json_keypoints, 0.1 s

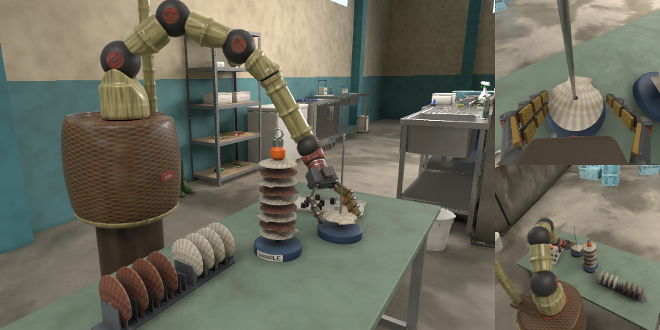R 734 185 58, 53 -46 -71, -65 -76 1, 117. Base. Camera 986 -879 490, -46 85 -24, 88 47 -2
{"arm": {"points": [670.3, 240.6, 142.9, 778.7, 237.5, 57.0, 689.9, 132.6, 58.8]}, "base": [0.0, 0.0, 0.000]}

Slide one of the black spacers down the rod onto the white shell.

{"arm": {"points": [665.9, 244.4, 146.6, 774.2, 241.3, 60.8, 685.5, 136.4, 62.5]}}
